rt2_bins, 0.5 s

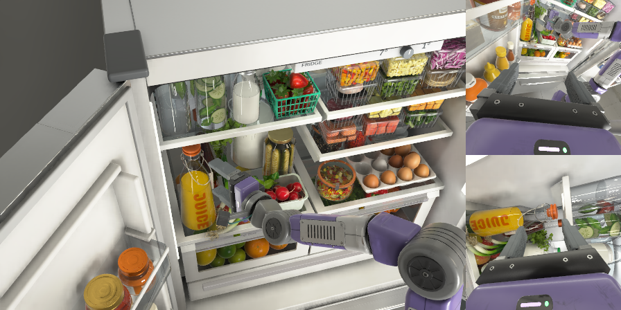R 576 -376 269, 93 -33 -17, 14 -11 98, 71. L 327 99 376, 30 -85 -43, -89 -41 20, 94. Camera 170 217 1073, 37 -60 -71, -86 -51 -1

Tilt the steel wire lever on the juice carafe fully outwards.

0 137 128 126 117 126 122 62 128 128 128 128 128 128 0
